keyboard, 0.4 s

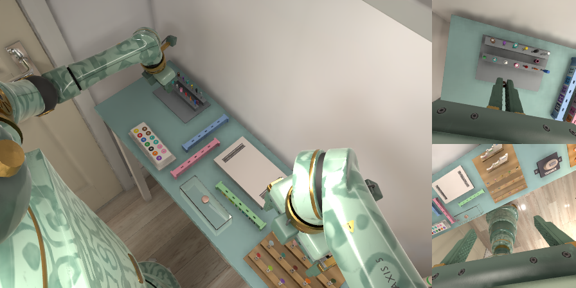R 126 565 155, 0 100 0, 48 0 -88, 110. L -145 859 701, 15 98 13, 68 -1 -73, 7. Base. Camera 932, 1 87 50, 100 -1 0

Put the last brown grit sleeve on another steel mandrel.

L> d22 r3 w25 x3
